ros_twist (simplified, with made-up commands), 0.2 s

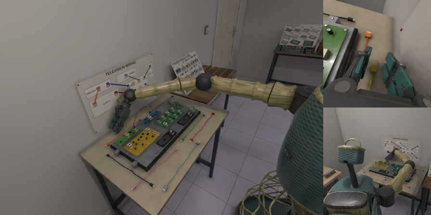R 1079 -168 47, 35 61 -71, 86 -51 -1, 36. Base. Camera 584 549 718, 20 -81 -55, -98 -20 -7

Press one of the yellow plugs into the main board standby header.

twist: {linear: {x: 0.001, y: -0.001, z: -0.066}, angular: {x: 0.00, y: 0.00, z: 0.03}}
gripper: {position: 0.027}
cmd_vel: {linear: {x: 0.000, y: 0.000}, angular: {z: 0.00}}
